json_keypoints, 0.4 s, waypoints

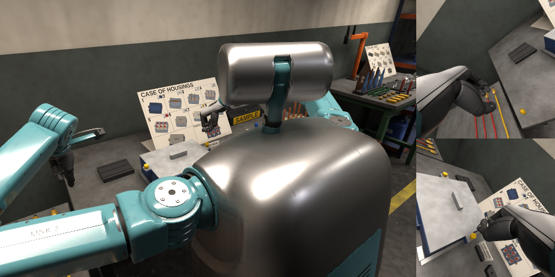R 510 -139 1015, 0 0 -100, 87 49 0, 0, tips 35 65 102, 21 42 64, 6 41 64. L 441 369 1052, 0 -1 -100, -98 -20 1, 26, tips 15 -26 124, 21 -67 125, 4 -67 125. Base. Camera -226 375 1463, 73 -50 -47, -57 -82 0
{"right": {"points": [509.8, -138.4, 1135.4, 501.0, -143.9, 1015.4, 518.5, -134.0, 1015.4], "thumb": [34.5, 64.9, 102.3], "index": [20.9, 42.2, 63.6], "middle": [5.6, 40.7, 63.9]}, "left": {"points": [441.9, 370.1, 1171.8, 418.9, 364.7, 1052.0, 463.8, 374.0, 1051.7], "thumb": [14.7, -26.0, 124.0], "index": [20.8, -66.9, 125.1], "middle": [3.6, -67.0, 124.8]}, "base": [0.0, 0.0, 0.000]}

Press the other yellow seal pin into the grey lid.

{"right": {"points": [500.1, -134.0, 1102.9, 491.3, -139.5, 982.9, 508.7, -129.6, 982.9], "thumb": [34.3, 64.7, 102.8], "middle": [5.6, 40.7, 63.7]}, "left": {"thumb": [14.7, -26.1, 124.0], "index": [20.7, -66.6, 125.1]}, "base": [0.1, 0.0, 0.000]}
